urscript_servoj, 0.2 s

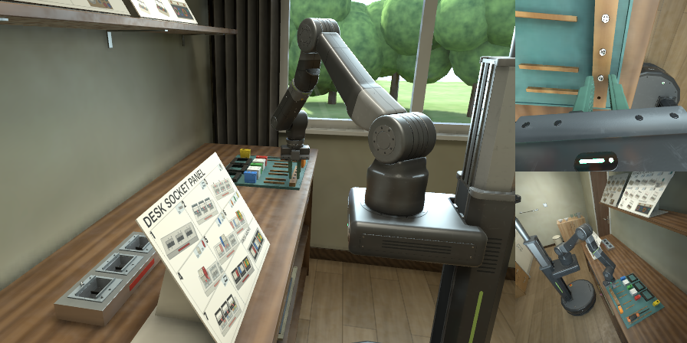R joints 50 63 75 0 42 -150, 374 -478 36, 0 0 -100, -99 -16 0, 20. Torso joints 520. Base. Camera 213 969 541, 20 -93 -32, -98 -21 0
servoj([0.8755, 1.0978, 1.3038, 0.0009, 0.7384, -2.6098])
rq_move(210)
set_torso([0.520])
set_base([0.000, 0.000, 0.0000])

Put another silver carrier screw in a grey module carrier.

servoj([0.8748, 1.0977, 1.3038, 0.0009, 0.7396, -2.6091])
rq_move(223)
